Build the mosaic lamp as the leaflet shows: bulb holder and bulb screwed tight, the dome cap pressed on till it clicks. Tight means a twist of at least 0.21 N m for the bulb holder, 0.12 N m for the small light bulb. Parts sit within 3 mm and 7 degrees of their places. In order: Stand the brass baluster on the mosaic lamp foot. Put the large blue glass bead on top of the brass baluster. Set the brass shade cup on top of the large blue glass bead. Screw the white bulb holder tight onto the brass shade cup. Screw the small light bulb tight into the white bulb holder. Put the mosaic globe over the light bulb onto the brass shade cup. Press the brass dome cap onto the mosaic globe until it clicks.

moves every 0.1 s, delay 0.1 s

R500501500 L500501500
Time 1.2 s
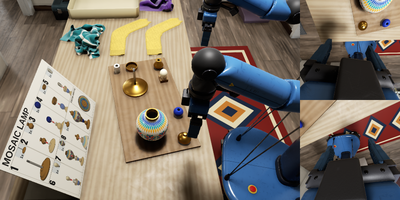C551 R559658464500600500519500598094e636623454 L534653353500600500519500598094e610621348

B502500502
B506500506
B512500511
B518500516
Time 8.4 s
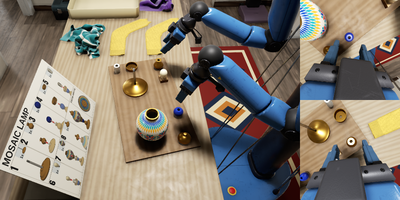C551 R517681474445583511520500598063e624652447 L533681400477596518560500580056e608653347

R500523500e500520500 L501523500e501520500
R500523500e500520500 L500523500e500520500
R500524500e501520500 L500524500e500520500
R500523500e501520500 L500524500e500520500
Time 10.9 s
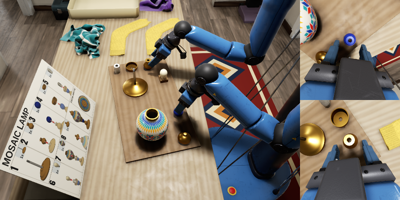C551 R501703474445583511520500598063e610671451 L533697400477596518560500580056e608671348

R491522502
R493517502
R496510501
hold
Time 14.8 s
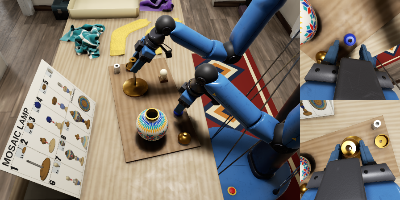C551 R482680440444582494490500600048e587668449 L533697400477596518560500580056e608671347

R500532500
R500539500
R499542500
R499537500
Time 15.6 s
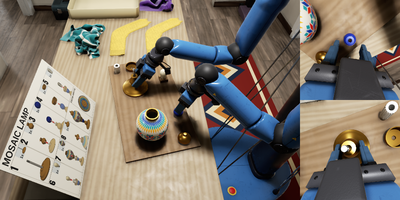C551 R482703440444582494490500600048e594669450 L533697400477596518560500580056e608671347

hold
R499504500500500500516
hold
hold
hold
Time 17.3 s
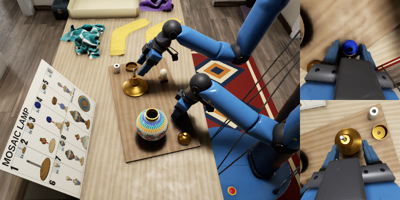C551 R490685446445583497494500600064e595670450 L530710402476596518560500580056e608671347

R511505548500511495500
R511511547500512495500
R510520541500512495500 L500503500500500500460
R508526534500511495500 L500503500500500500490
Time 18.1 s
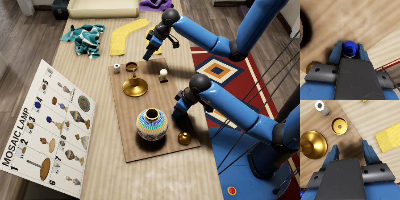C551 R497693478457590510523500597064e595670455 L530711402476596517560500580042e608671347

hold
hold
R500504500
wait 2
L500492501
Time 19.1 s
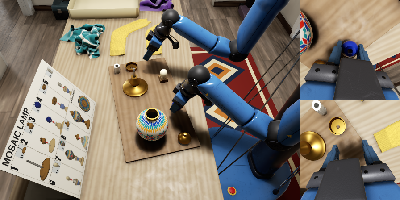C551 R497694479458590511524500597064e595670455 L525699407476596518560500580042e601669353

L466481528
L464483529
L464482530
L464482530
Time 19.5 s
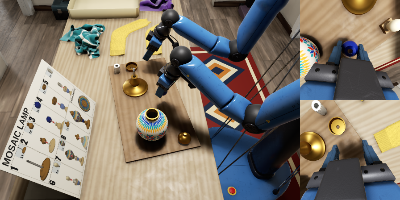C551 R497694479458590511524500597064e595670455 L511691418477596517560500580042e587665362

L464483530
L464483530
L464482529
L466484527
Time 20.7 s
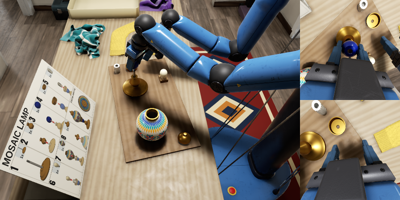C551 R497694479458590510524500597064e595670455 L483677441476596518560500580042e559640384

L499514500
L499517500
L500518499
L501523499
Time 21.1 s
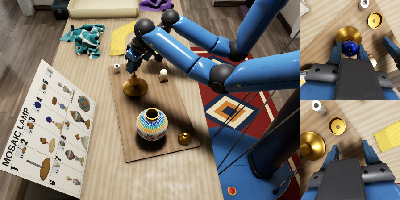C551 R497694479458590510524500597064e595670455 L482683441476596517560500580042e560641383

L501527500
L500524500
L500517500
hold
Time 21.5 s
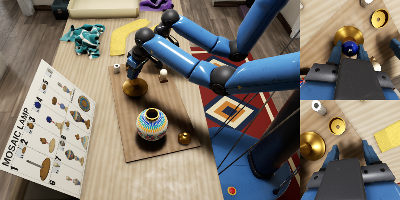C551 R497694479458590510524500597064e595670455 L482691441476596517560500580042e560641383

hold
L500504500
hold
L501505500500500500514
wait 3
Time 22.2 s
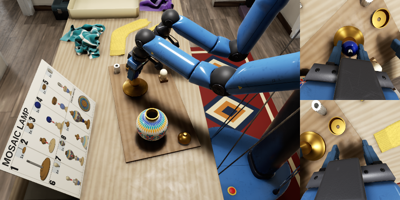C551 R497694479458590510524500597064e595670455 L482692441476595518560500580042e560642383

hold
hold
hold
hold
R492505496500499500503 L500492500
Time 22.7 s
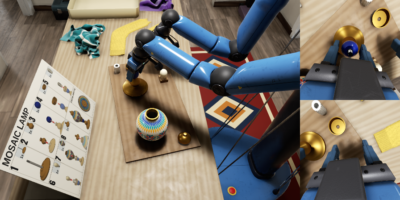C551 R497694479458590510524500597064e595670455 L482692441476596517560500580056e561642383

R482506493500498500509 L501480499
R474507490500498500500 L506473495501500500500
R470508488500498500512 L513474489501500501500
R475507490500498500500 L524491480501500502500
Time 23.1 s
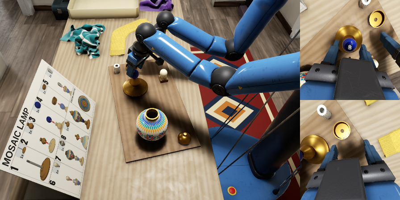C551 R490695476458590509522500598073e589668455 L484683440476595518560500580056e561642382

R483506493 L535510474502500503500
R492504496 L539520471503500503500
L539521470502500503500
R500503500 L538521470502499503500
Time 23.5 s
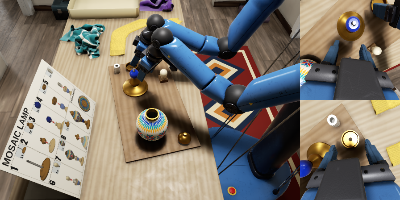C551 R481696473458590509520500598076e582666455 L497683430472594521560500580056e574656373

L538522471502499503500
L537522472502500502500
L534520474502500502500
L527516479502500502500
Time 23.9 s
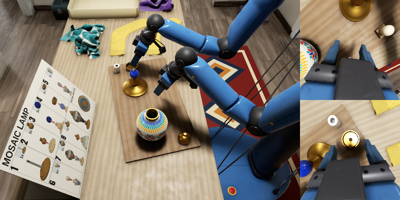C551 R481696473458590509520500598076e582666455 L514690417467591524560500580056e593667359

L519512486501500502500
L509508493
hold
hold
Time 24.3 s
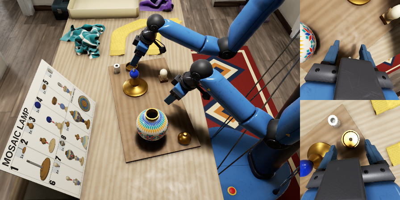C551 R482696472457590509520500598076e582666455 L523694410465590526559500580056e604670351

L500504500
hold
R499509500
R495518501
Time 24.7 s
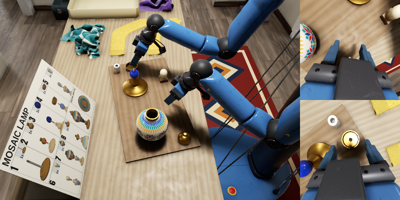C551 R481696473457590509520500598076e582666455 L523694410465590526559500580056e604670351

R492526502
R491529502
R492527502
R494521502
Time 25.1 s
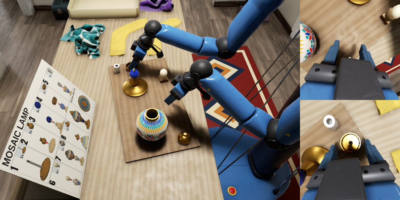C551 R478706473458590509520500598076e581666456 L523694410465590526559500580056e604670351

R496514501
hold
hold
R500503500500499500460
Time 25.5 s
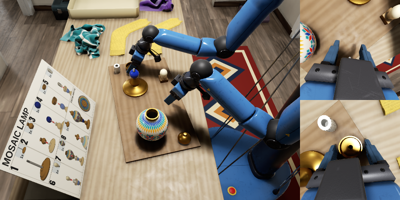C551 R476710474458590509520500598076e580666456 L523694410465590526559500580056e603670351

R500504500500499500460
R500504500500500500460
R501503500500501500460
R501503500500500500460
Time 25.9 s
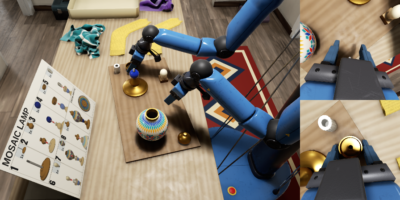C551 R476710474457590508519500598061e580666456 L523694410465590526559500580056e604670351

R500504500500500500490
R500504500500500500490
R500503500500500500490
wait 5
R500492500
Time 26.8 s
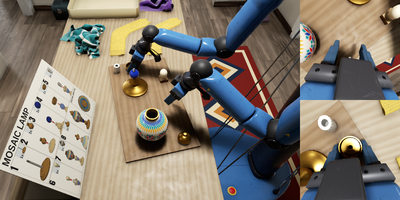C551 R476710474458590508520500598060e580666456 L523694410465590526559500580056e604670351

R500478499
R500466496500498500500
R501459493500495500500
R502454490500493500500
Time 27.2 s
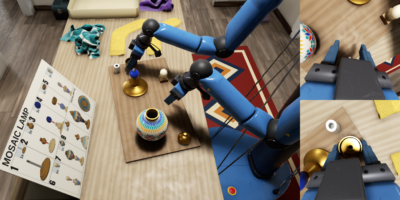C551 R476697473457590508517500598060e578665456 L523694410465590526559500580056e603670351

R502453487500492500500
R503455481500492500500
R504461473500491499500
R506476461500491499500
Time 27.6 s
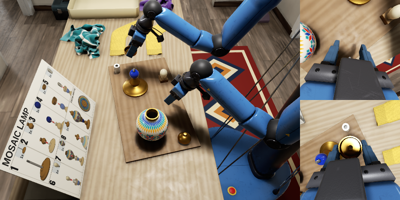C551 R478678467456590503507500600060e574663456 L523694410465590526559500580056e604670351

R507492451500491500500
R508506451500492500500
R507514458499493500500
R505518473499495500500
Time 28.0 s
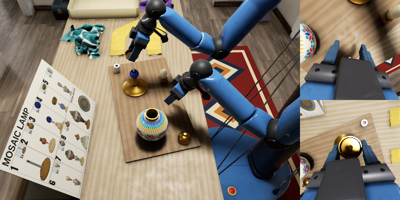C551 R481672446457590498493499600060e574664449 L523694410465590526559500580056e603670351

R502519487
R501514496
hold
R500503500
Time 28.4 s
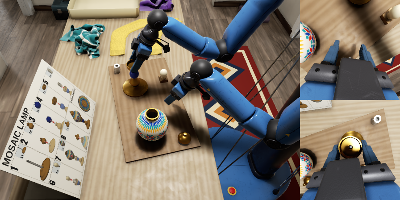C551 R482677440457590496490500599060e577665448 L523694411465590526559500580056e603670351

hold
hold
hold
R500508500
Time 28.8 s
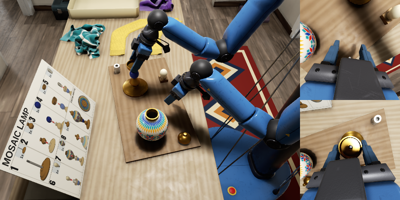C551 R482677440457590496490500599060e577665448 L523694410465590526559500580056e604670351

R500512500
R501513500
R500512500
R500512500
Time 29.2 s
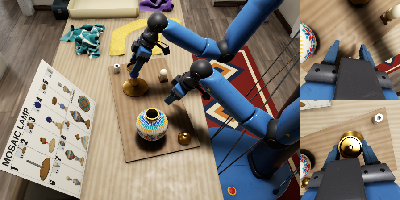C551 R482680440457590496490500599060e578665448 L523694410465590526559500580056e604670351

R501511500
R501508500
R500505500
hold
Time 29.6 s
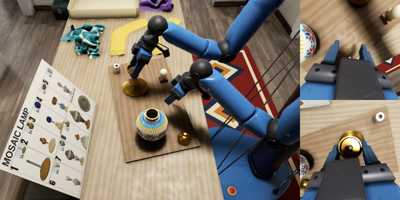C551 R482683440457590496490500599060e580666448 L523694410465590526559500580056e604670351

hold
R500504500500500500516
hold
hold
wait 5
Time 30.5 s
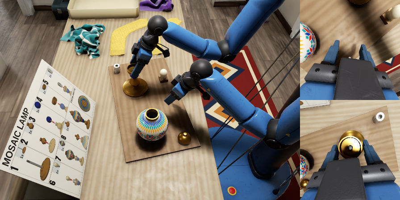C551 R482683440457590496490500599076e579666448 L523694410465590526559500580056e604670351

hold
hold
R500492500
R499481501500499500496
R495479506500495498500
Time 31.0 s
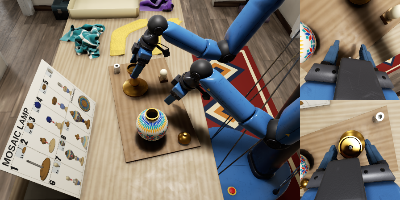C551 R482679440457590495490500599076e577665448 L523694410465590526559500580056e604670351

R490481511501490495490
R486488515502486494500
R484495519502484493488
R483500521502483493500
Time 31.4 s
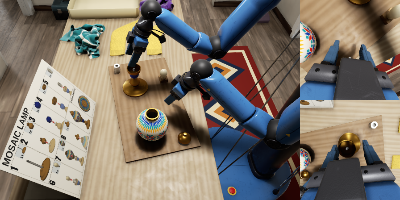C551 R478671444463592491476499597066e568661450 L523694410465590526559500580056e604670351

R482503521503483494494
R483505520504483494500
R484506519504484494495
R486510518503484494500
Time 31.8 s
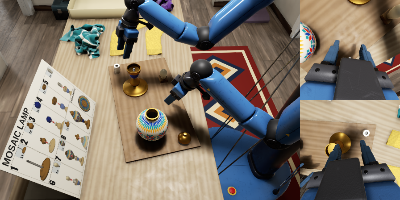C551 R469671455477597487449499586049e553650456 L523694410465590526559500580056e604670351

R487514516504484494500
R489518515505484495500
R491522513506483496497
R493526511506483496500
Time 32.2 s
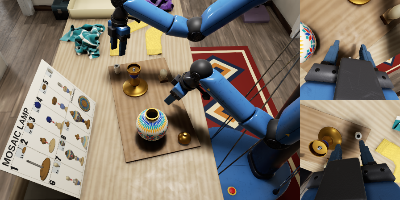C551 R464677462489599489429500570046e545643459 L523694410465590526559500580056e604670351

R494528509506484496500
R495529508506485496500
R496528507505485496500
R496523506504488498500
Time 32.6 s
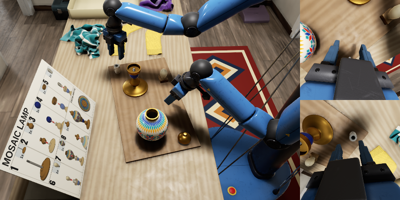C551 R461688466498600496413500550046e541639459 L523694410465590526559500580056e604670351

R497517504503492499503
R499510502502496499500
hold
hold
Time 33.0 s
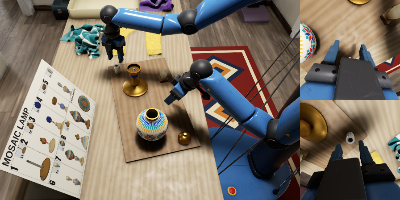C551 R460693467500600500409500540046e539637459 L523694410465590526559500580056e604670351

R500503500500500500495
hold
hold
R501514500
